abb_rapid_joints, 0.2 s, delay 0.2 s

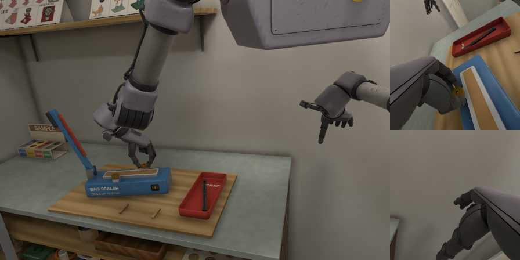R joints -36 7 131 143 60 -107, 305 -285 172, 33 -8 -94, 55 -79 26, 96, tips 15 -12 123, 26 105 124, 5 106 125, -16 106 122, -40 102 103. L joints 20 24 64 58 -96 -105, 442 373 98, 1 0 -100, 9 100 0, 18, tips 20 -30 124, 22 -65 126, 5 -61 125, -12 -43 56, -28 -40 51. Torso joints 722. Base. Camera -562 318 570, 93 -14 -34, -18 -98 -9
T_ROB_R: MoveAbsJ [-36.4,6.6,131.4,142.9,60.0,-107.4], vmax, fine, tool0;
T_ROB_R: g_MoveTo 96.0;
T_ROB_R: Set_thumb [15.0,-12.1,123.1];
T_ROB_R: Set_index [25.9,105.4,124.4];
T_ROB_R: Set_middle [5.0,106.3,125.3];
T_ROB_R: Set_ring [-16.1,106.2,121.7];
T_ROB_R: Set_little [-39.7,102.0,103.2];
T_ROB_L: MoveAbsJ [19.8,23.8,64.4,58.3,-95.5,-105.1], vmax, fine, tool0;
T_ROB_L: g_MoveTo 18.1;
T_ROB_L: Set_thumb [19.8,-30.3,124.1];
T_ROB_L: Set_index [22.1,-65.2,125.6];
T_ROB_L: Set_middle [5.0,-61.5,124.6];
T_ROB_L: Set_ring [-11.8,-42.7,55.9];
T_ROB_L: Set_little [-27.6,-39.6,51.2];
Set_torso [721.9];
Set_base [0.0,0.0,0.0];

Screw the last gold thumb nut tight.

T_ROB_R: MoveAbsJ [-36.6,6.7,131.5,143.0,60.0,-107.4], vmax, fine, tool0;
T_ROB_L: MoveAbsJ [22.6,22.5,60.5,55.1,-99.6,-111.4], vmax, fine, tool0;
T_ROB_L: g_MoveTo 2.5;
T_ROB_L: Set_thumb [14.1,-50.3,117.1];
T_ROB_L: Set_index [21.1,-50.2,121.1];
T_ROB_L: Set_middle [5.0,-53.9,121.7];
T_ROB_L: Set_ring [-11.5,-41.9,56.4];
T_ROB_L: Set_little [-27.5,-40.1,50.7];
Set_base [0.0,0.2,0.0];
